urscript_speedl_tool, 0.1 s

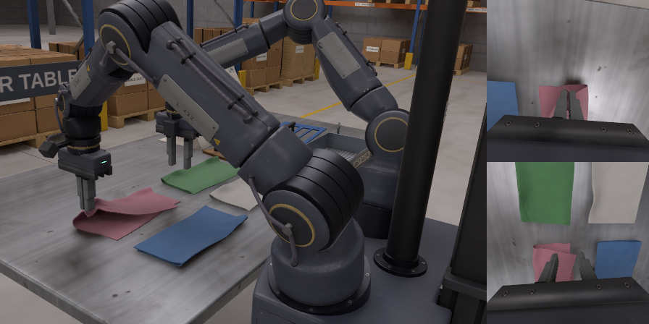R -140 384 1078, 0 100 0, 89 0 -47, 35. L -310 420 888, 0 100 0, -85 0 53, 4. Base. Camera 491, 2 33 94, 100 -5 0

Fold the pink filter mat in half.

speedl(in_tool([0.000, 0.000, 0.000, 0.00, 0.00, 0.00]), a=5) # right
rq_move(174) # right
speedl(in_tool([0.005, 0.053, -0.041, 0.00, 0.00, 0.00]), a=5) # left
rq_move(255) # left
set_base([0.000, 0.000, 0.00])
